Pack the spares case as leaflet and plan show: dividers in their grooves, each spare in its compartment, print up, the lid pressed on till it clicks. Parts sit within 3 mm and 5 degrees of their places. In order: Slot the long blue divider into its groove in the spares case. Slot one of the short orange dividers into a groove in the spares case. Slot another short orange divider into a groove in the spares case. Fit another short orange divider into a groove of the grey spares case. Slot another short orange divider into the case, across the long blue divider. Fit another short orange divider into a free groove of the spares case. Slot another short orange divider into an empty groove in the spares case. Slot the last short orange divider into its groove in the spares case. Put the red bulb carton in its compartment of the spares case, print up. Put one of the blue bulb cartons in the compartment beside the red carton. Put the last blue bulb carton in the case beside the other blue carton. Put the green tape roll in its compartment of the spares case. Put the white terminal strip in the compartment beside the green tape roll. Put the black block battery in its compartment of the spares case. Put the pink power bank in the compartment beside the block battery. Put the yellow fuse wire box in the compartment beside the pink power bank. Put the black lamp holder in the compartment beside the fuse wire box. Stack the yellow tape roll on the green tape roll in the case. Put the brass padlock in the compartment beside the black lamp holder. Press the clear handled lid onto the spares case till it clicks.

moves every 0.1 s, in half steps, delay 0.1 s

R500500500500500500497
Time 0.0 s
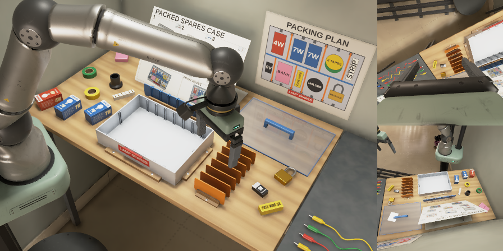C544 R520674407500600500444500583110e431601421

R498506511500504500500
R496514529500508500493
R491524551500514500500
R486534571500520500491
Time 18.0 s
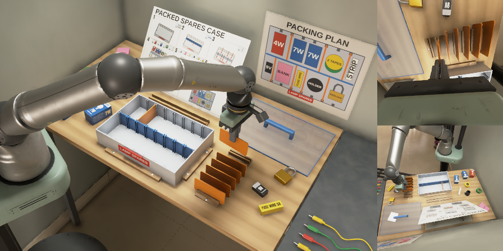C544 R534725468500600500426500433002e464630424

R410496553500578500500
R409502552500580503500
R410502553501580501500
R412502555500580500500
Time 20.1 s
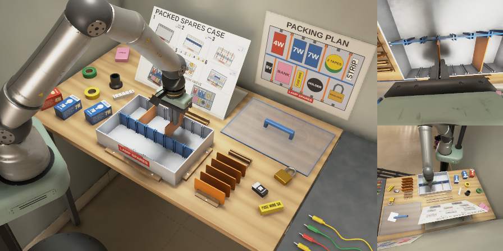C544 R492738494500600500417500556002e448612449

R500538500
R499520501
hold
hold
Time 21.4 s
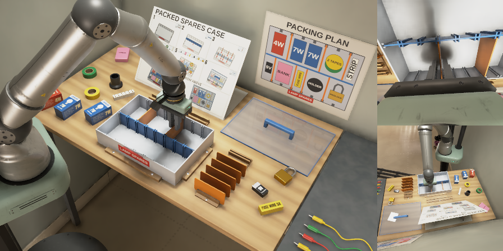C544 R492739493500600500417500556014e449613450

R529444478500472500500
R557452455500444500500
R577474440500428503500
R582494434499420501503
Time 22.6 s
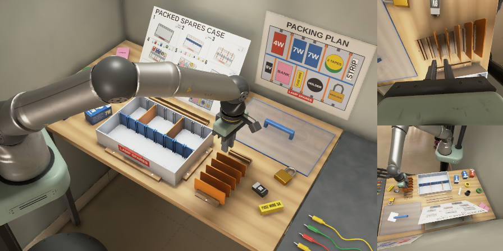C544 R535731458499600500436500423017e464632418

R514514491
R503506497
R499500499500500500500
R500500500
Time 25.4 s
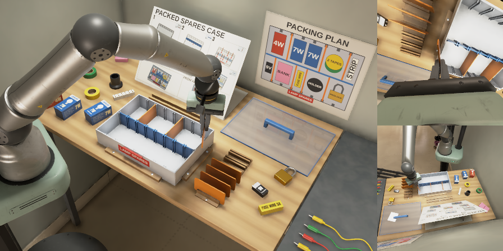C544 R514725478500600500405500530002e452615436

R466514531500554500500
R481518518500534500500
R490514507499516501500
hold
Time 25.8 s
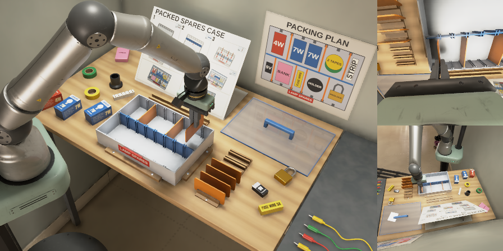C544 R508728482500600500417500556002e450613441

R500500500500500500500
hold
hold
R500506500
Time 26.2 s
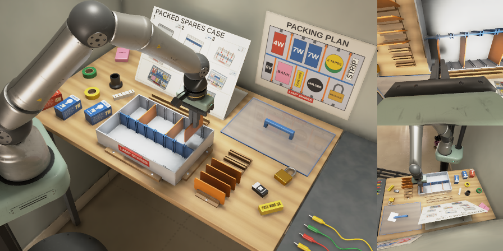C544 R508728482500600500417500556002e450613442

R501516499
R501526499
R500532500
R500544500
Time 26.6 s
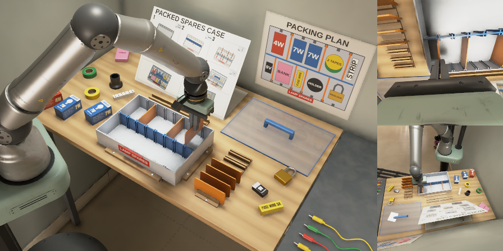C544 R508733482500600500417500556002e452615442

R501554501
R500550500
R500536500e517520499
R500518500
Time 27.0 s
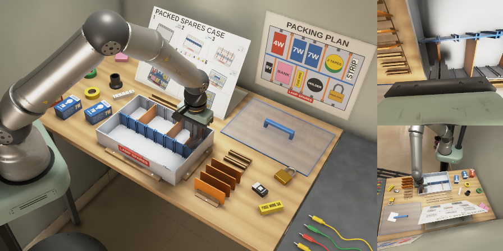C544 R508743482500600500417500556002e457620444

R500506500
hold
hold
R500502500500500500512
hold
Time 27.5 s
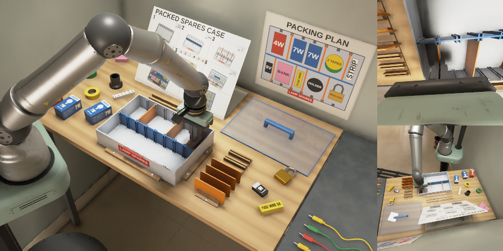C544 R509744482500600500417500556003e458621443

hold
hold
R500492500
R500480500
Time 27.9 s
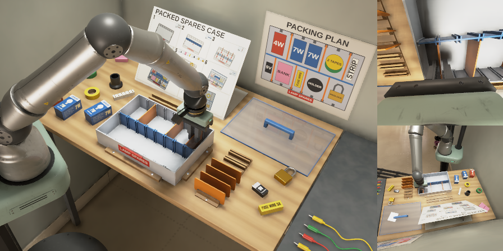C544 R509745482500600500417500556014e458621443

R499464499
R500448500
R508442488500484500500
R524446471500456500500
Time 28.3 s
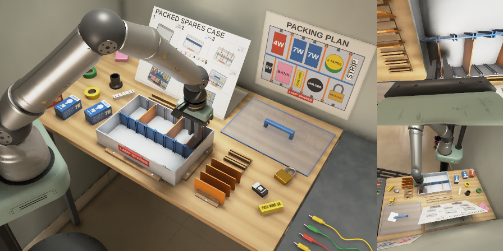C544 R508737482500600500417500556014e454618442

R538464453500436500500
R542484446500426500500
R544498443500422500503
R544504443499420501500
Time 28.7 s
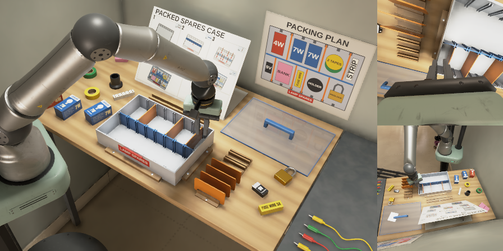C544 R516729472500600500400500508014e455619429

R544504443500420500500
R544504443500420500500
R544504443500422500500e519538444
R544506446500422500500e517542445
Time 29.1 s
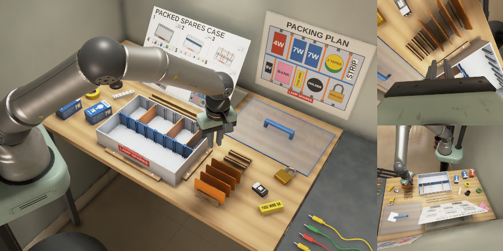C544 R525729460500600500410500456017e459624421

R535512453500434500500
R523520469500456500500
R512520484501476499500
R504510496
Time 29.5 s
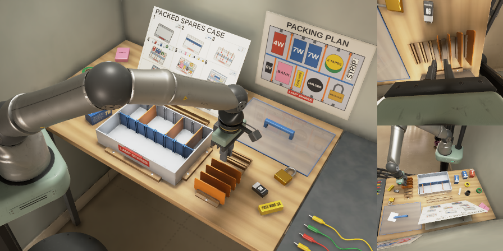C544 R533732451499600500440500420017e462632412

hold
R501500501499500499500
hold
hold
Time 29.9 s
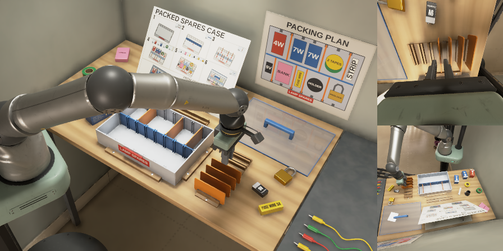C544 R533733450500600500444500417017e463633411

R500520500
R500542500
R500548500
R499540499500500500495
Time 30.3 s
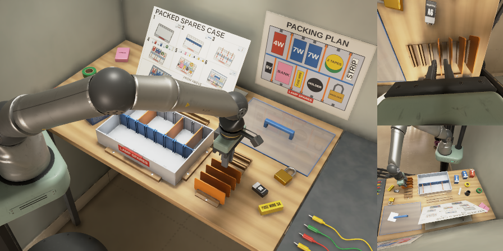C544 R533738450500600500444500417017e464635411

R499524499
R500510500500500500488
R500502500
R500498500
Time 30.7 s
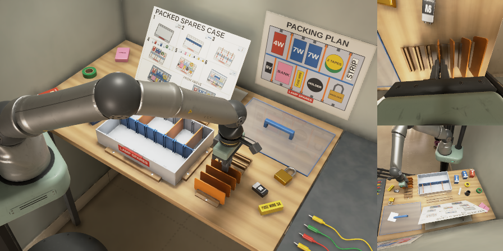C544 R533744450500600500444500417002e466638411

R500482500
R500458500
R500430500
R492412503500504500500
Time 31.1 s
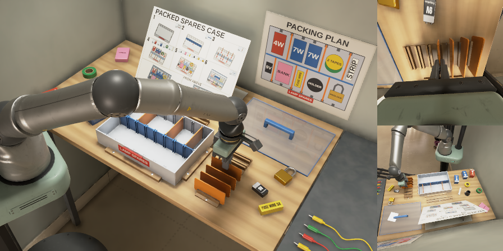C544 R533737450500600500444500417002e463634411

R460428520500520500500
R425458537501538501500e455436513
R404482545500548503500e451436521
R397496547499552501500e452438532
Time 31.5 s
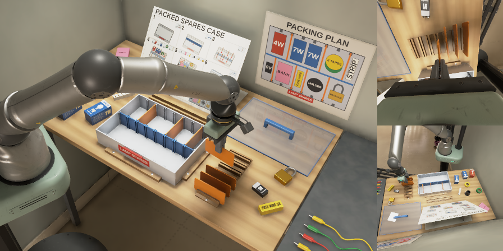C544 R525725454501600500432501427002e456623413

R395502550500552500500
R395502550501550501500
R396500548500552503500
R397500550499552501500
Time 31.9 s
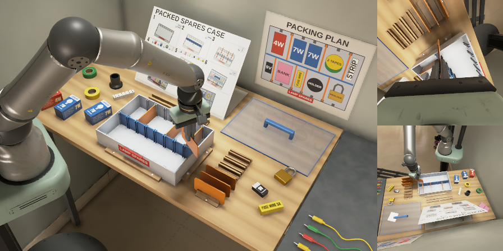C544 R502724465501600500409501458002e445610422

R395502550500552500500
R396502548501552501500
R397500547500552503500
R397500550499552501500
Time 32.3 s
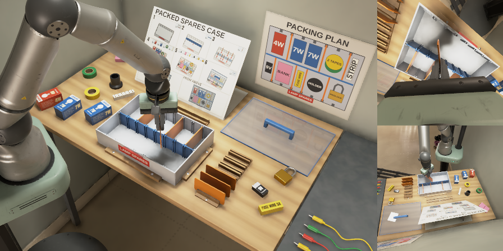C544 R479725476501600500400501498002e433600433

R396502551500552500500
R399502548501550501500
R407504542501546501500
R421508536500540500500
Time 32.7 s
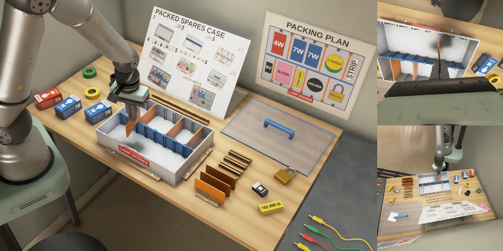C544 R456725487500600500407500536002e421595444

R447514525500528500500
R472518513500514503500
R490514505
R497504503500502500500
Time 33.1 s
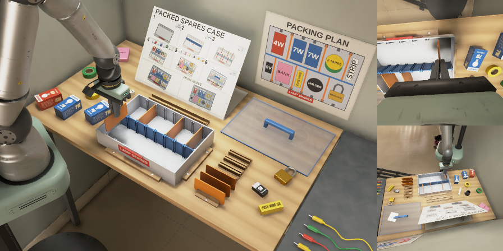C544 R443728493500600500417500556002e418594449

hold
hold
R501508499
R501516499
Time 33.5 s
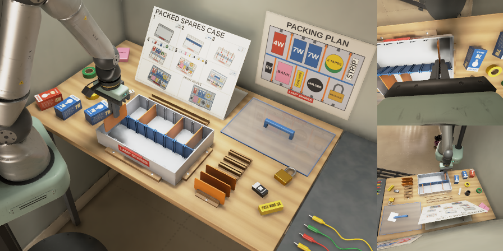C544 R443728493500600500417500556002e418595450

R501524501
R500532500
R500544500
R500554500e544528532
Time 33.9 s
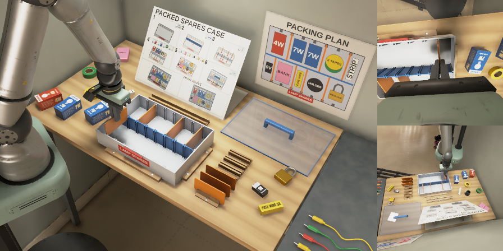C544 R443735493500600500417500556002e425598454

R500550500
R499536499
R499518499
R500506500
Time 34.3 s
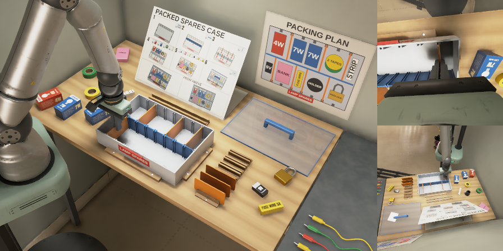C544 R443744493500600500417500556002e430602459

hold
hold
R500504500500500500512
hold
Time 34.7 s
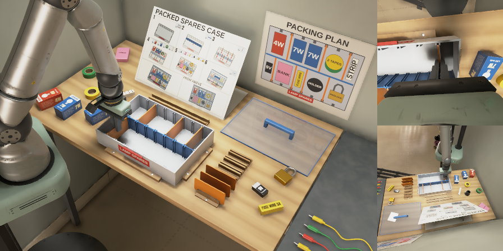C544 R443744493500600500417500556004e430602460

hold
hold
R501492501
R501480501
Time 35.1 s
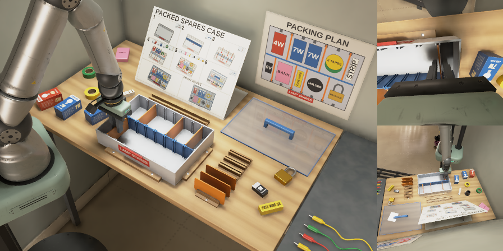C544 R443745493500600500417500556014e431603460

R501462499
R500448500
R518442489500490500500
R550446472500474500500
